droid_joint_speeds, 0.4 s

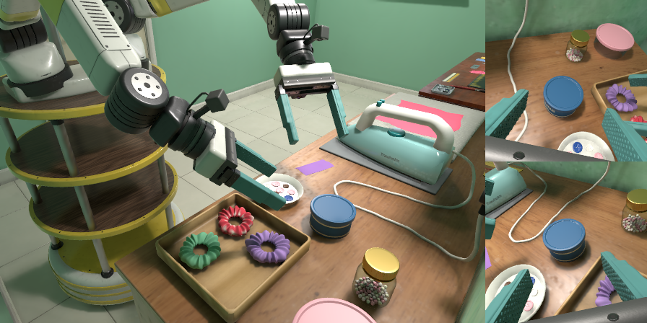R joints -1 60 -6 70 74 36 71, 874 -19 104, 53 59 -61, 74 -67 0, 87. L joints 35 64 58 77 116 -25 0, 875 117 155, 64 -38 -67, -51 -86 0, 94. Camera 1147 -380 431, -59 61 -53, 72 69 1

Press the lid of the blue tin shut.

[0.00, 0.02, -0.01, -0.03, -0.01, 0.01, 0.02, 0.21, 0.00, 0.00, 0.00, 0.00, 0.00, 0.00, 0.00, 0.15]
